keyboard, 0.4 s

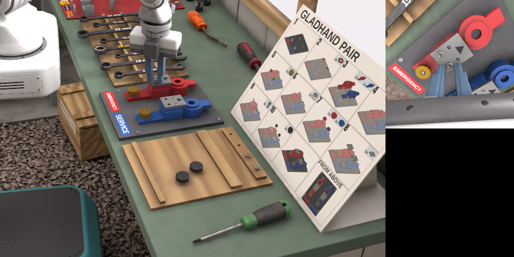R -50 708 1221, 1 100 0, 98 -1 -22, 14. Base. Camera 775, 3 57 82, 100 -5 0

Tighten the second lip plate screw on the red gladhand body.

> d6 w1 q51
